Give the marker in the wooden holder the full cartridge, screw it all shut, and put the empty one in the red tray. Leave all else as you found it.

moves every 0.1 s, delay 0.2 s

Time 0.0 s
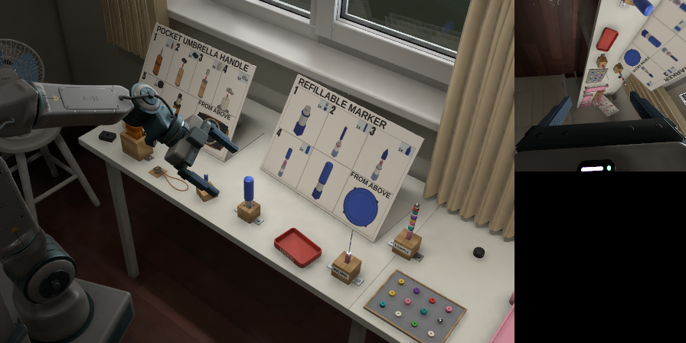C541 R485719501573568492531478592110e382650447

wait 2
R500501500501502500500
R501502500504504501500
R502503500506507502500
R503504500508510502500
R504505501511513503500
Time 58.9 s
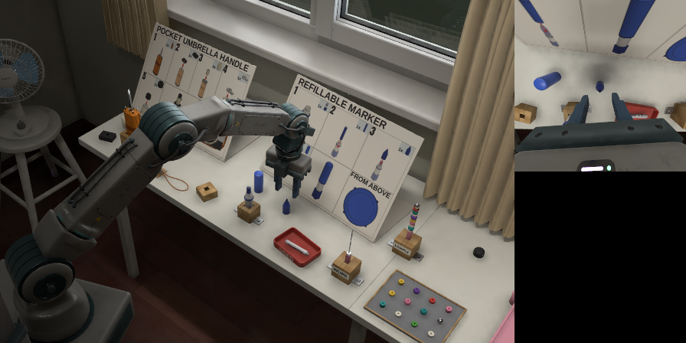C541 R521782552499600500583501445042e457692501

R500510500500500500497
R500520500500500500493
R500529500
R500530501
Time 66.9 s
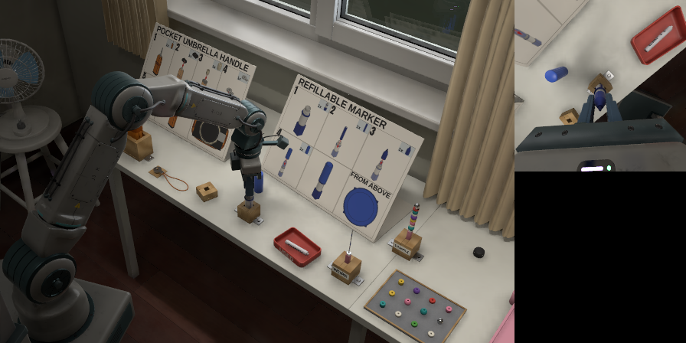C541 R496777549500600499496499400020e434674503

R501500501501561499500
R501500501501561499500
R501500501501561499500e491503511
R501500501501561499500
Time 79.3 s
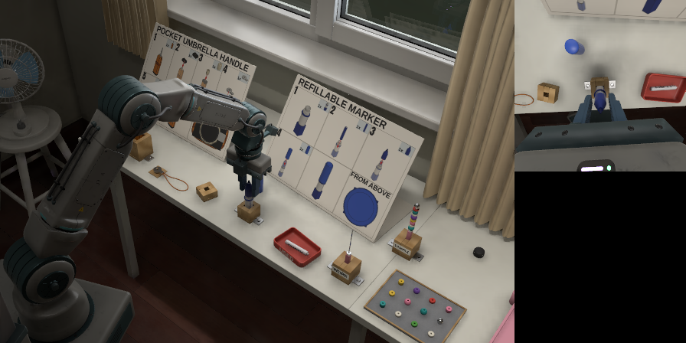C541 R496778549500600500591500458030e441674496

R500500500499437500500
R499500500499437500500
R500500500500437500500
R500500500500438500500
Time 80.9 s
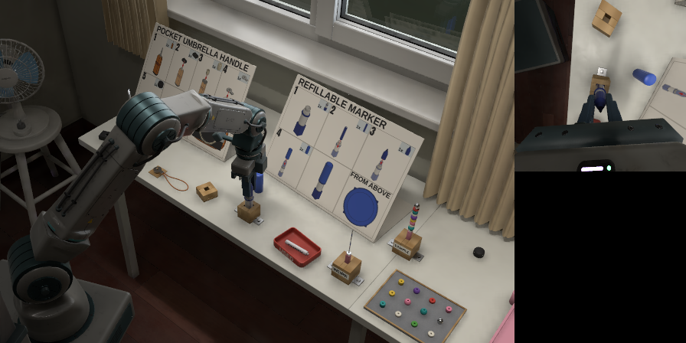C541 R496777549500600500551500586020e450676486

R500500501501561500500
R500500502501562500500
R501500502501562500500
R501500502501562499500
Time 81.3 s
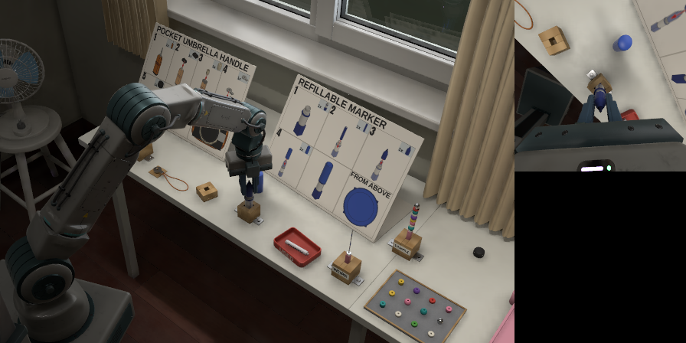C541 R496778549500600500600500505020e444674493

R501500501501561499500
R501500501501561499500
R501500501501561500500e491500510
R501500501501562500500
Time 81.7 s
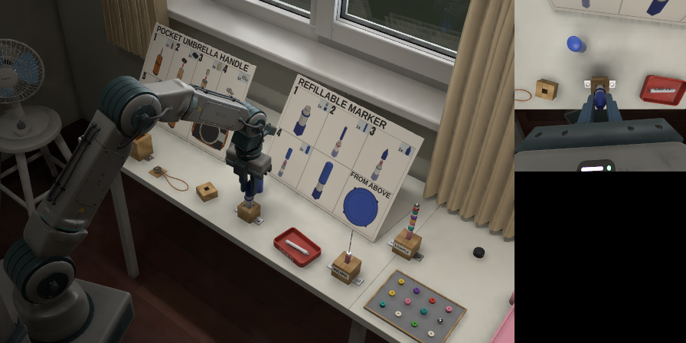C541 R496778549500600500576500435020e440674497

R501500501501562499500
R501500501501562499500
R501500501501561499500
R501500501501561500500
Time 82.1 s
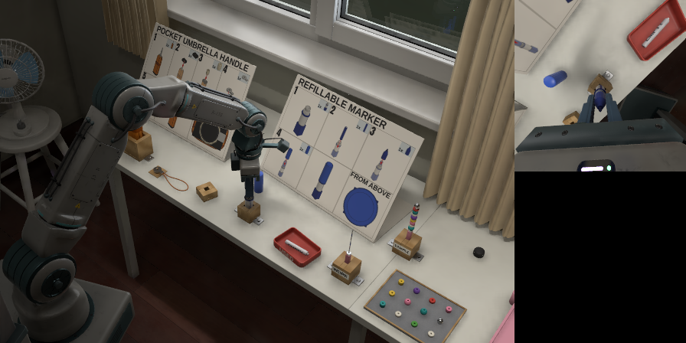C541 R496778549500600499498499400020e436674502

R501500501501561499500
R500500502502559499500
R500500501502555499500
R501500501501550499500
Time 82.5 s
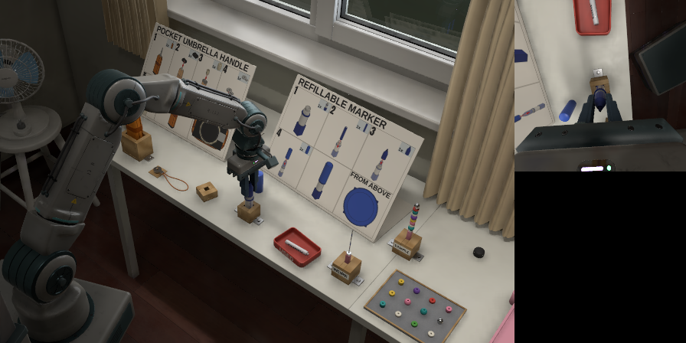C541 R496778549500600499422499437020e431676508

R501500501501546499500
R501500501501540499500
R501500500501534499500
R501500500500527500500
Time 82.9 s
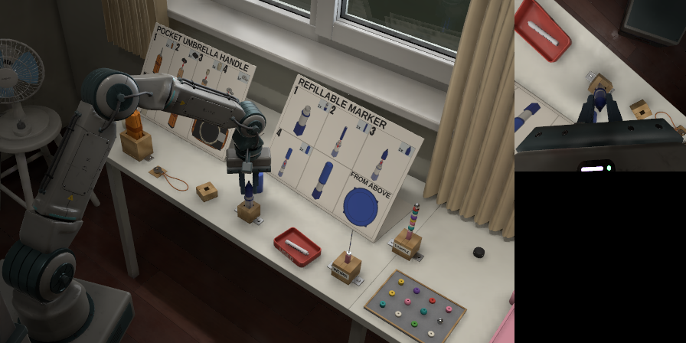C541 R496778549500600500400500507020e426678514

R501500500500520500500
R501500500500511499500
R501500500500504499500
hold
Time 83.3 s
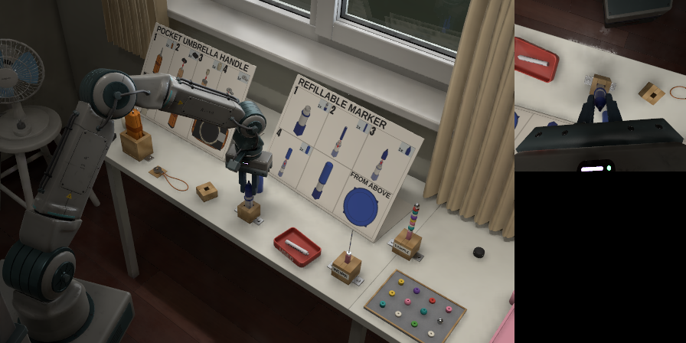C541 R496778549500600500406500535020e425679516

R500500500
R500500500500501500516
hold
hold
hold
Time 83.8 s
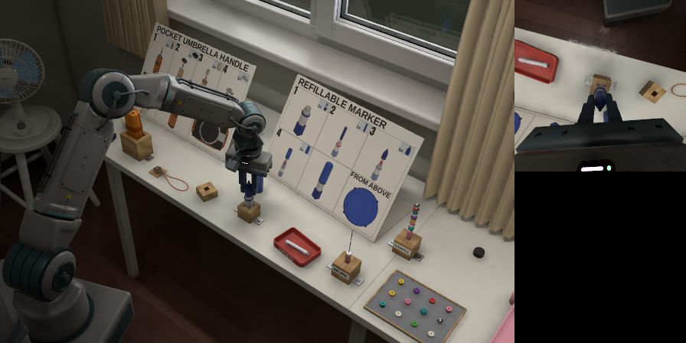C541 R496778549500600500407500537035e425679516

hold
hold
R500498500500498500500
R500490500500486500500
R500480500500473500500
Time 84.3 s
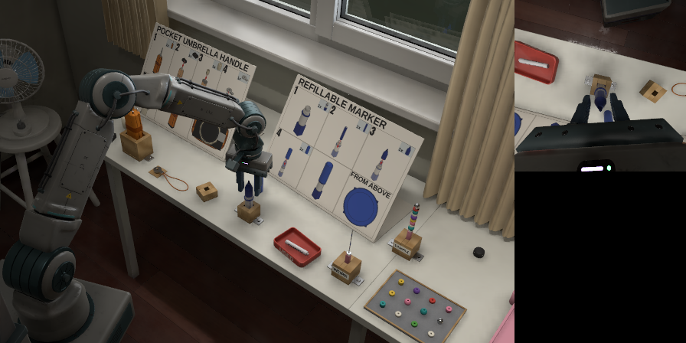C541 R496778549500600500407500537036e425679516

R500470500500460500500
R500466500500452500500
R501468504500449500500
R503474511499448500505
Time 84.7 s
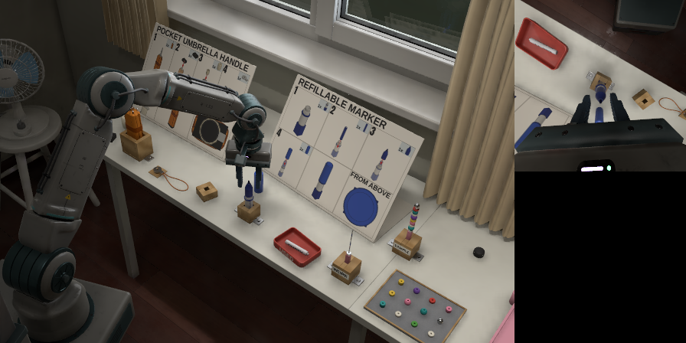C541 R496769549500600500400500494036e425674510

R505486523499448499500
R507495531499448500503
R507501535499448500500
R507504535500448500500
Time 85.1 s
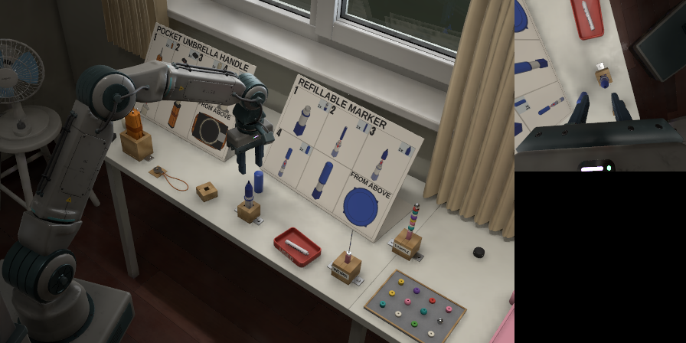C541 R498760556501600500430500428044e429675508

R507508533500448500500
R507514528500448500504
R505523521500448500500
R503529514500450500500
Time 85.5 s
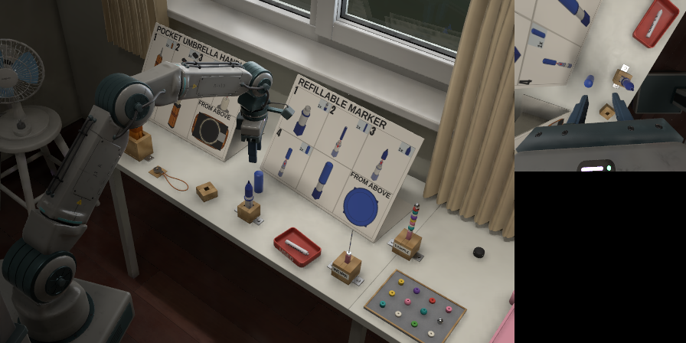C541 R501762569500600500497500400048e437684513

R502529507500458500500
R500525503500469500500
R500514500500483499500
hold
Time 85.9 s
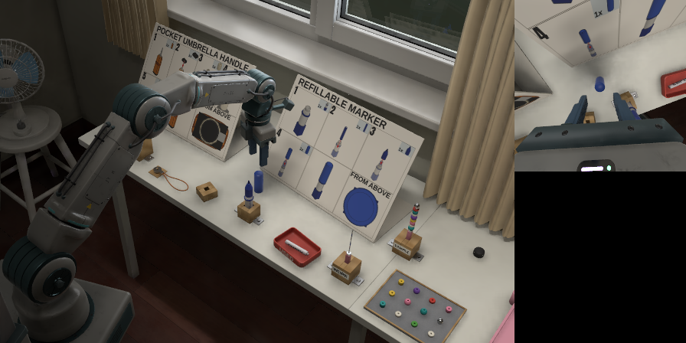C541 R502772575500600500554500416048e442689514

R500500500500499500500
hold
hold
R500510500500500500496
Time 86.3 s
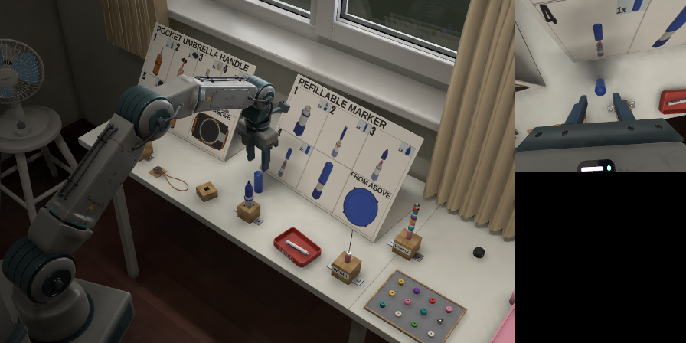C541 R502776575500600500567500425048e443690514

R500520500500500500492
R500529500
R500530500
R500527500
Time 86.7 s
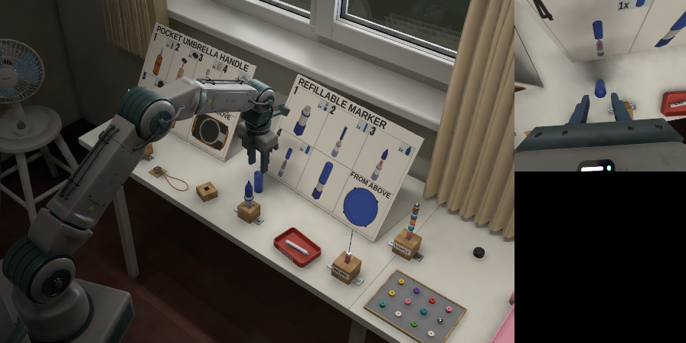C541 R502781575500600500567500425040e444692515

R500520500
R499510499
hold
R500500500
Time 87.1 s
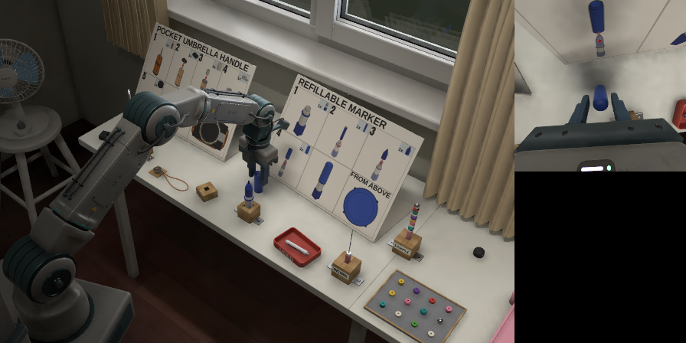C541 R502790575500600500567500425040e446695517

hold
R500500500500500500490
hold
hold
hold
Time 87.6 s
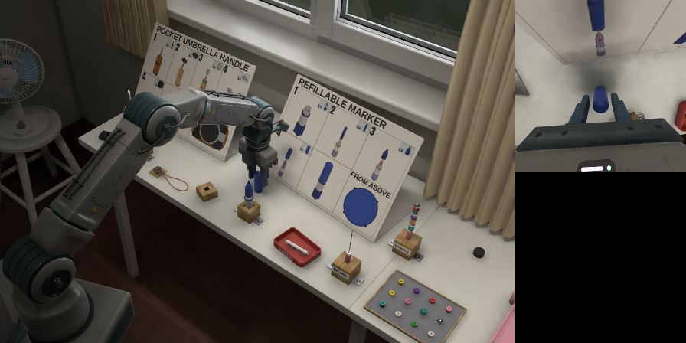C541 R502791574500600500567500425040e446696517

R500500500500500500491
hold
hold
hold
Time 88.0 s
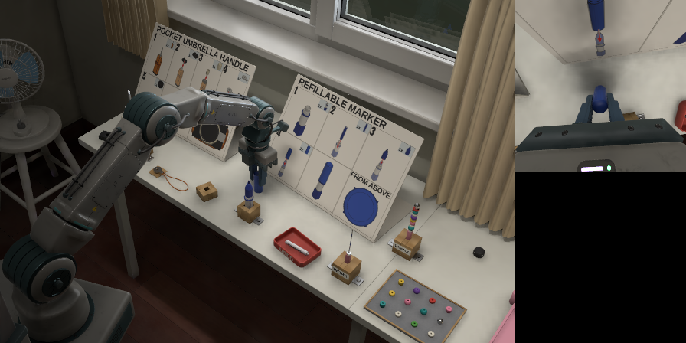C541 R502791574500600500567500425025e446696517

R500498500500499500494
R500488500500493500500
R500475500500484500500
R500462500500469500500
R500456500499455500500
R500453500499448500500
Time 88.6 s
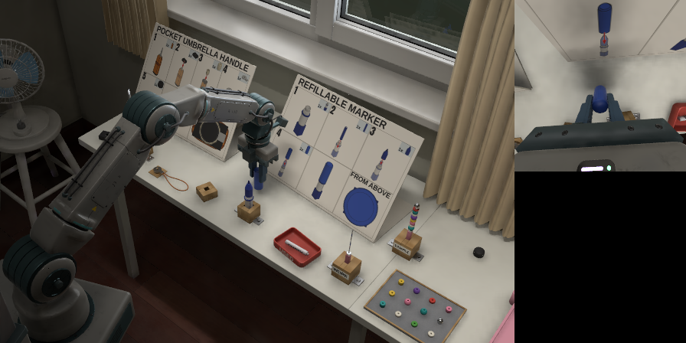C541 R502787574500600500574500433025e445693515

R499453499499448500500
R499456497500448500500
R498460493500447500500
R497468485499447500500
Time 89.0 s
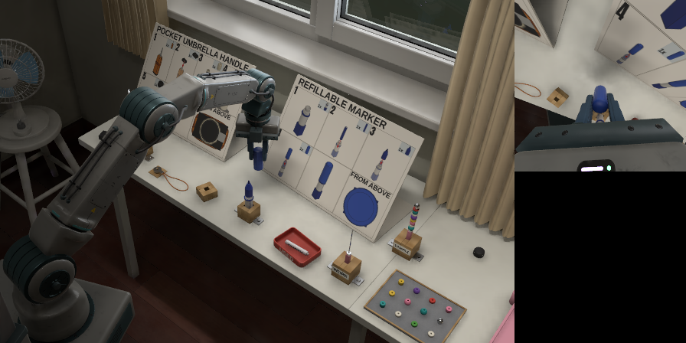C541 R502768574500600500600500495025e446688509

R495477477499447500500
R493487468499447500500
R492494462499447500500
R491500458499448500500
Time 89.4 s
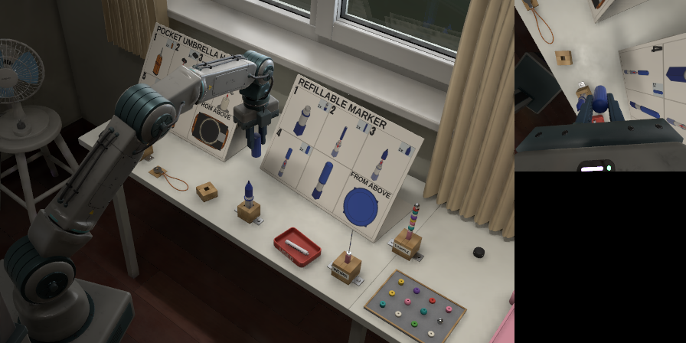C541 R500754569500600500576500565025e446681501

R491504461499451500500e498481463
R494513473500462501500
R497522487500473501500
R499526497500482500500
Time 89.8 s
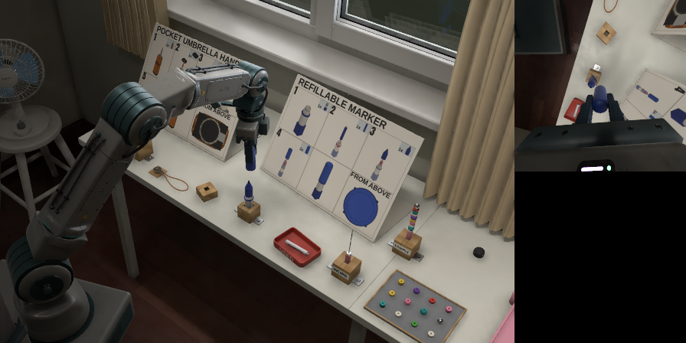C541 R496754551501600500506500600025e444670483

R500522500500487500500
R500513500500493500500
R501506500500497500500
hold
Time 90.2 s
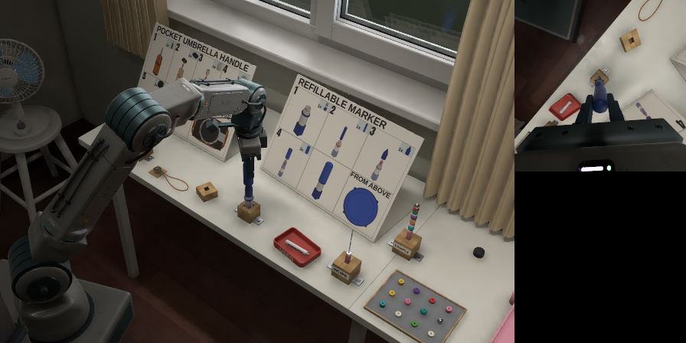C541 R496763550500600500481500598025e447672483

hold
hold
R500502499
R500504498
R500506498
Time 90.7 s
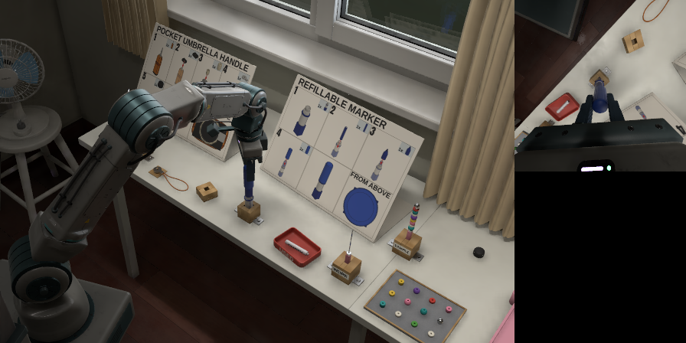C541 R496764549500600500480500598025e447673483

R500506499
R500506500
R500505500
R500505500
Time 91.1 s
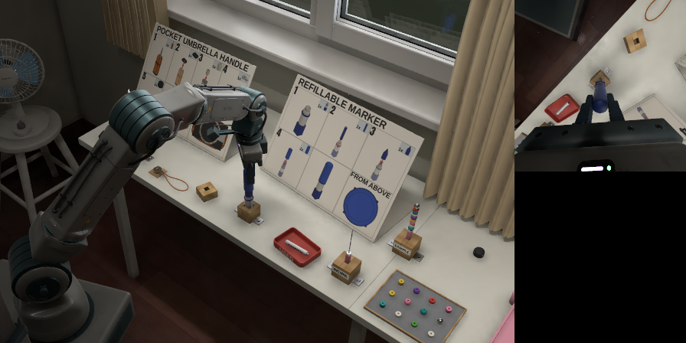C541 R496767549500600500480500598025e448673483

R500506500
R500507500
R500506500
R499506500
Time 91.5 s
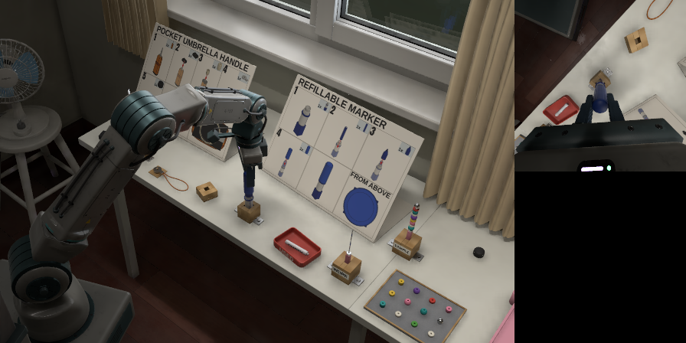C541 R496769549500600500480500598025e449674483

R499506500
R500506500
R500506500
R500506500
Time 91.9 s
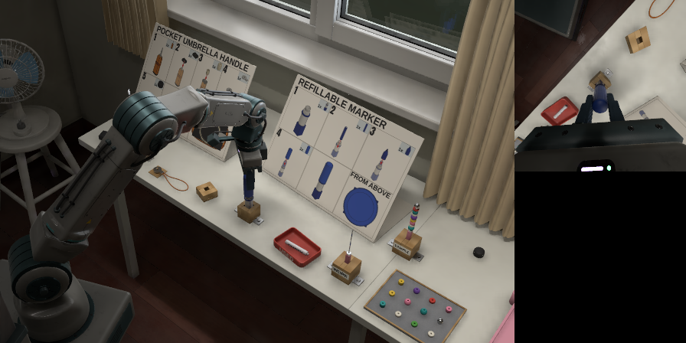C541 R496771549500600500480500598025e449674484

R500506500
R500506501
R500500500
hold
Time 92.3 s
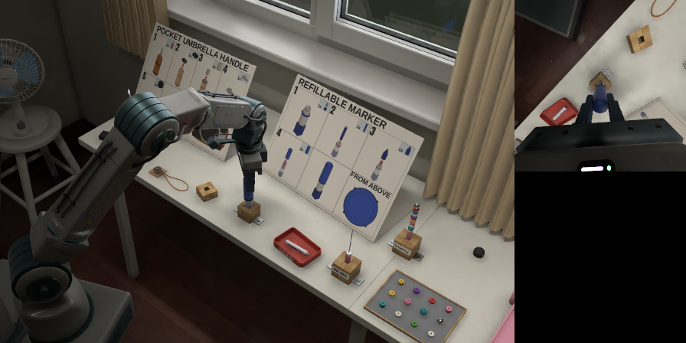C541 R496773549500600500480500598025e450675484

R500500500
hold
hold
hold
R500501500500524500500
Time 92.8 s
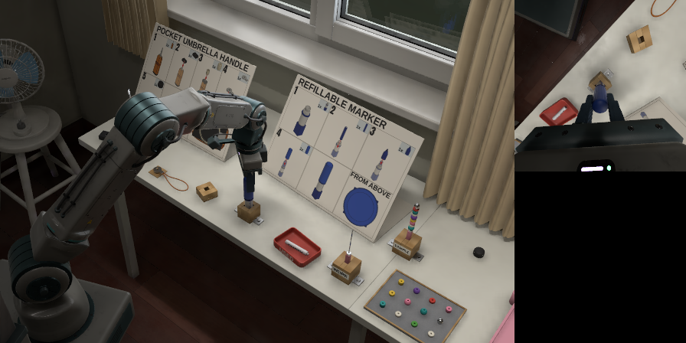C541 R496773549500600500480500598025e450675484

R500501500500548500500
R500501501500561500500
R500501501501562500500
R500501501501561499500
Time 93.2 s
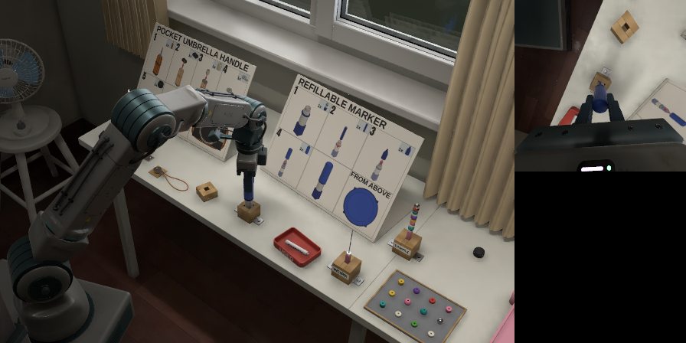C541 R496773549500600500533500594025e447674487

R500501501501561499500
R500501501501562500500
R501501502501562500500
R501501502501561499500
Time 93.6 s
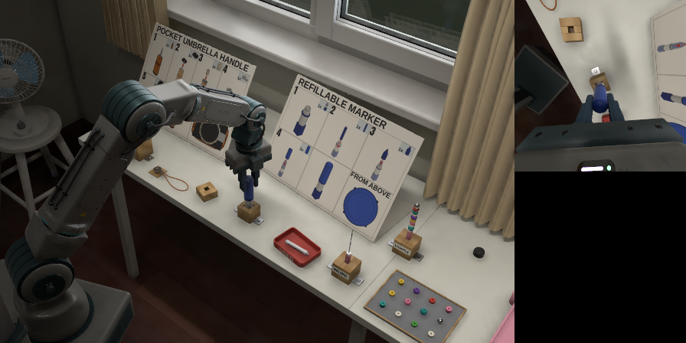C541 R496773548500600500594500535025e442673492

R501501502501561499500
R501501501501562499500
R501501501501562499500
R501502501501561499500
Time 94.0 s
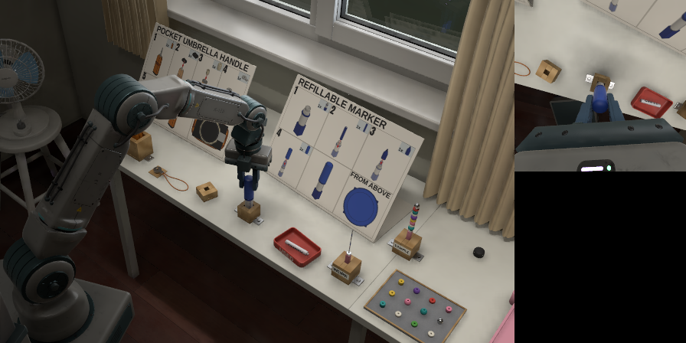C541 R496773549500600500587500451025e437672498

R501502501501561500500
R501502501501562500500
R501502501501562500500
R501502501501561500500
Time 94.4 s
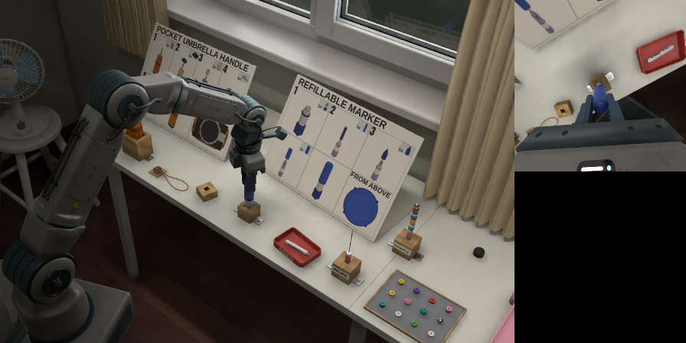C541 R496773549500600500529500404025e434673502

R501502501501561500500
R501502501501562499500
R501502501501562499500
R501502500501561499500
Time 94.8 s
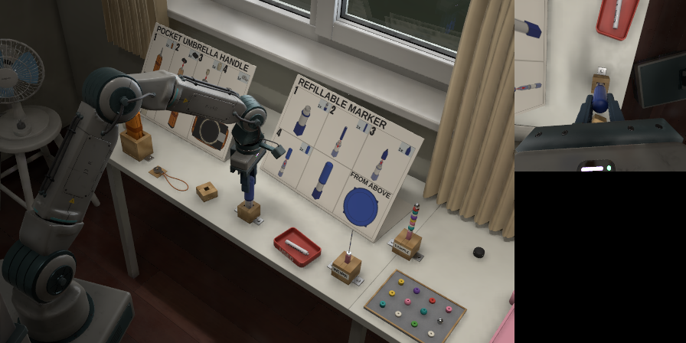C541 R496773549500600499436499423025e428675509

R501502500501561500500
R501502500501562500500
R501502500501558499500
R501502501500537499500
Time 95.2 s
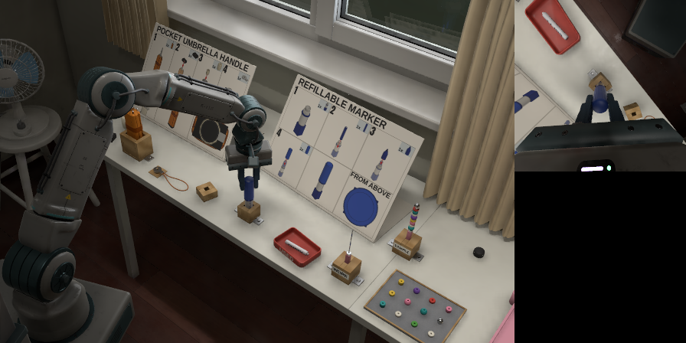C541 R496773549499600500400499499025e424677515

R501502500500511499510
R501502500500478499500
R500502500500452499500
R500499500500439500500
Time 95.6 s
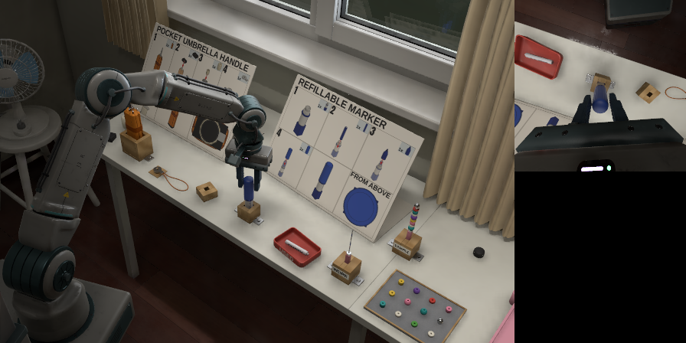C541 R496774549500600500404500527035e422679517

R500499500500437500500
R501500500500437500500
R500500500499437500500
R500500500499437500500
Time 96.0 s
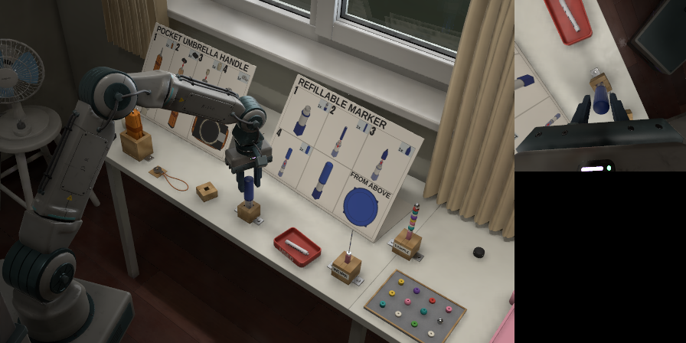C541 R496774549500600500423500437035e427675510

R500499500500437500500
R500500499500438500500
R500500500500438500500
R500500500499437500500
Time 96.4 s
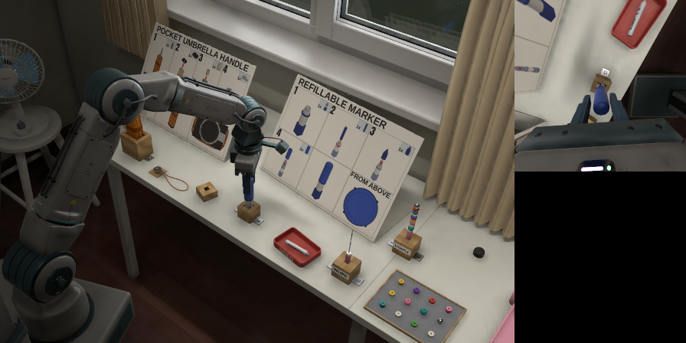C541 R496774549500600500501500400035e432673504

R500499500499437500500
R500500500500437500500
R500500500500437500500
R500500500499437500500
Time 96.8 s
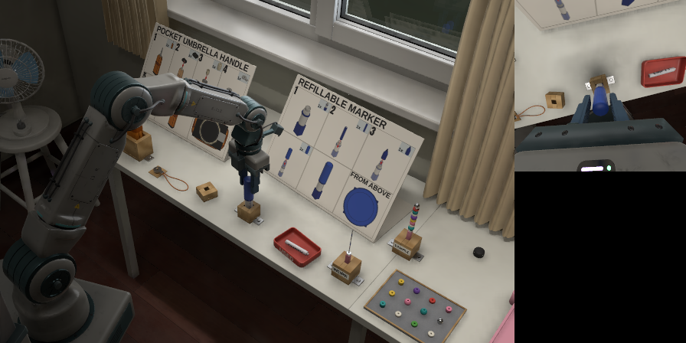C541 R496774549500600500572500430035e435673500

R500500500499437500500
R500500500500437500500
R500500499500437500500
R500500500499438500500
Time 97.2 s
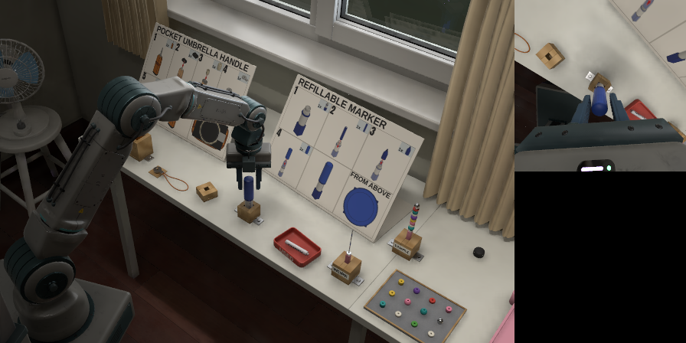C541 R496774549500600500597500524035e441673494

R500500500499438500500
R500500500500437500500
R500500500500441500500
R500500500500462500500
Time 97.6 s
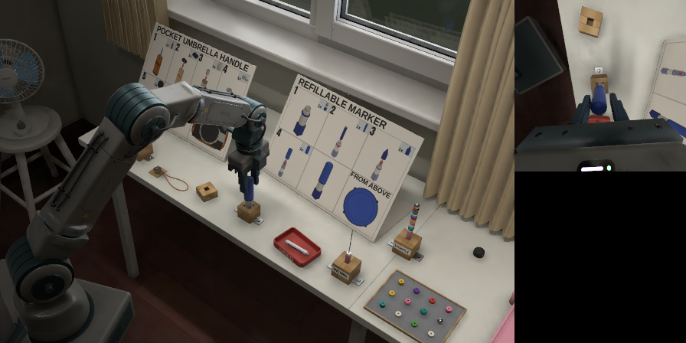C541 R496774549500600500552500585035e445674490

R500500500500485500500
hold
hold
R500500500500525500487
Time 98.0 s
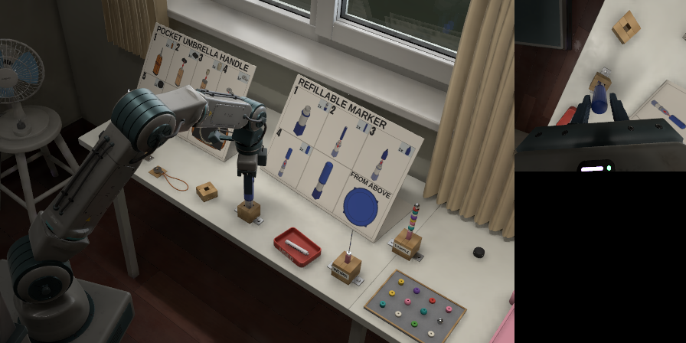C541 R496774549500600500509500600035e448674486

R500500500500550500500
R500500501501562500500
R500500501501562500500
R500500501501562500495
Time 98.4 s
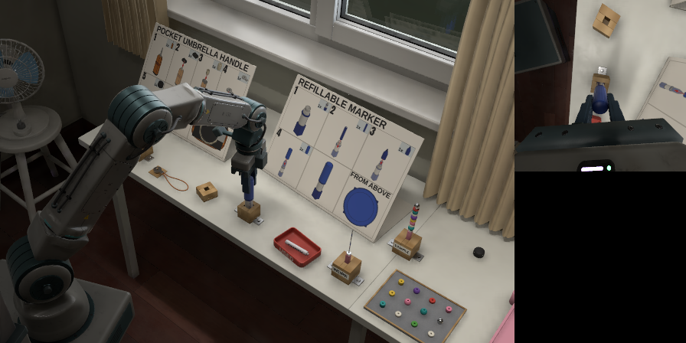C541 R496774549500600500561500579025e445673490

R500500501501563499500
R500500501501563499500
R501500501501563500500
R501500501501562500500
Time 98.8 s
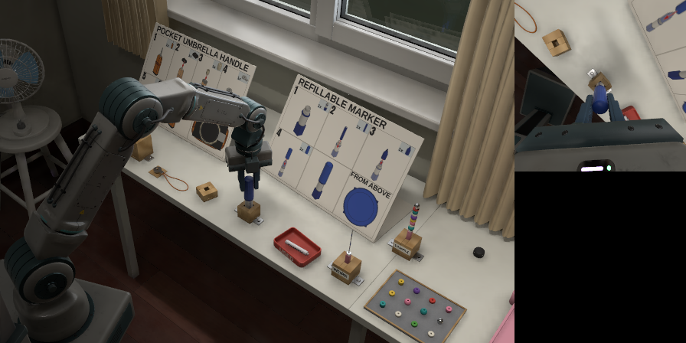C541 R496774548500600500599500514025e441673494

R501500501501562499500
R501501501501562499500
R501501501501563499500
R501501501500563500500
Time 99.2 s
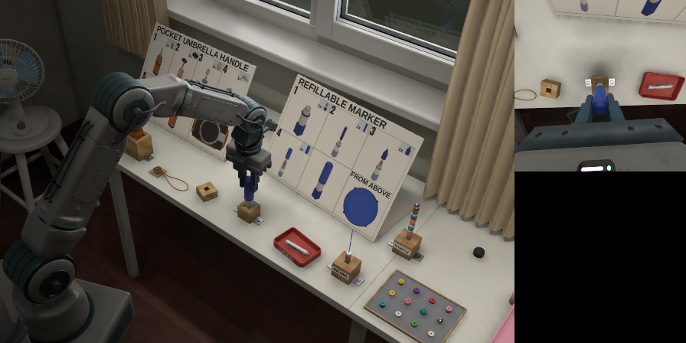C541 R496774549500600500573500432025e436673499

R501501501500563500500
R501501501501562500500
R501501500501562499500
R501501500501563499500
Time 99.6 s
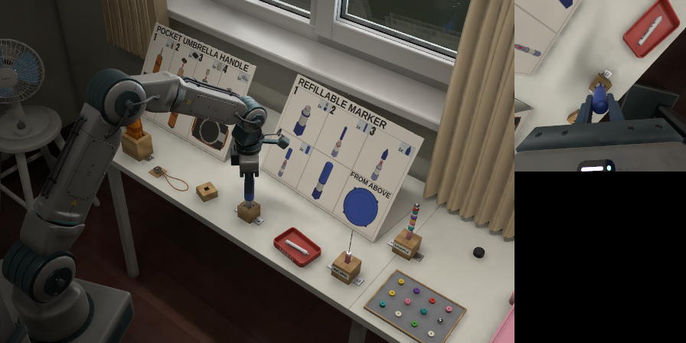C541 R496774549500600499482499402025e431674506

R501501500501562499500
R501501501501559499500
R500501501501555499500
R501501501501551499500
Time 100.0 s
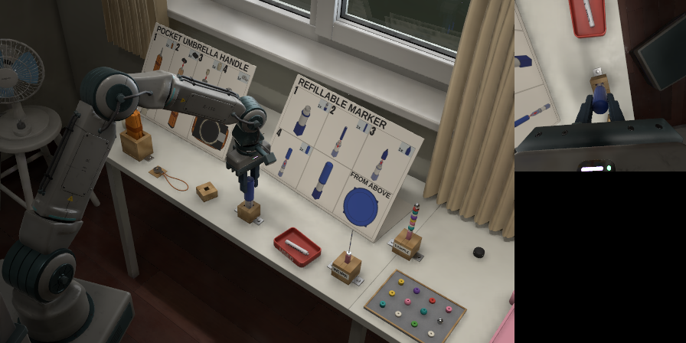C541 R496774549500600499413499451025e426676512

R501501500501546499500
R501501500501540499500
R501501501501534499500
R501501500501527500500
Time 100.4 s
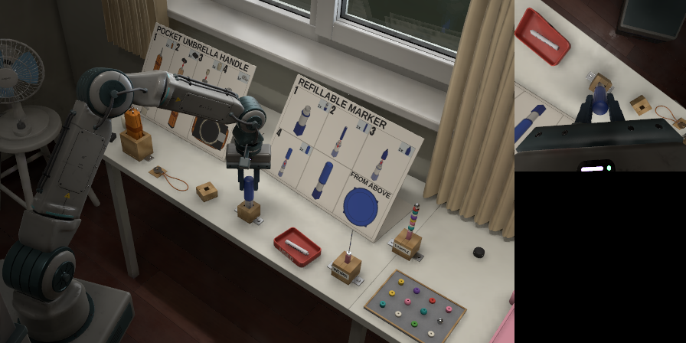C541 R496774549500600500401500514026e423678517

R501501500500520500500
R500500500500512499500
hold
hold
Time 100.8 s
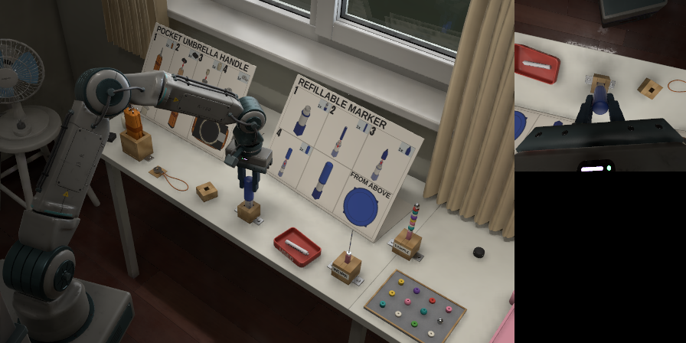C541 R496774549500600500409500542025e421679519

R501500500500500500500
hold
hold
R501500500500501500525
R501501500
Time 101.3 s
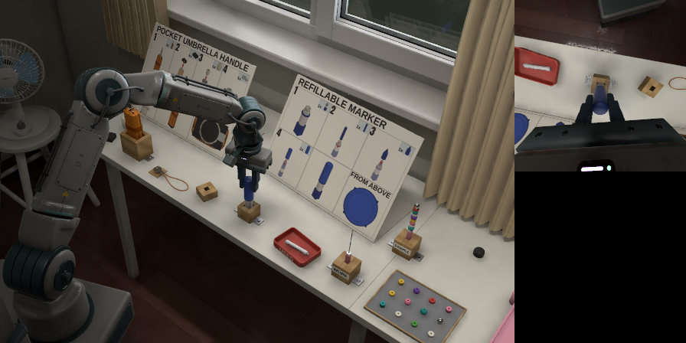C541 R496774549500600500409500542025e421679519

hold
hold
R499500500
hold
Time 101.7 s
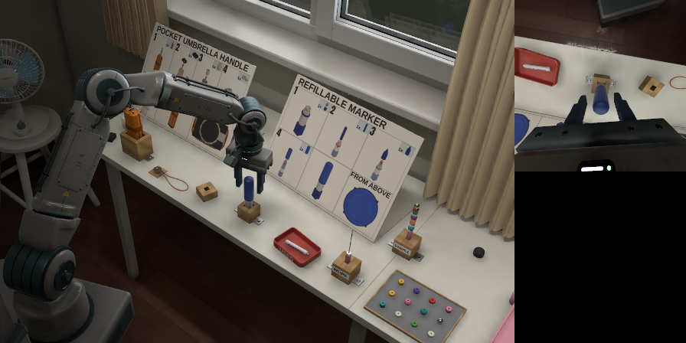C541 R496775549500600500410500543050e422680519

R500499500500498500500
R500491500500492500500
R500482500500484499500
R499473499500476499500
R499469499500471499507
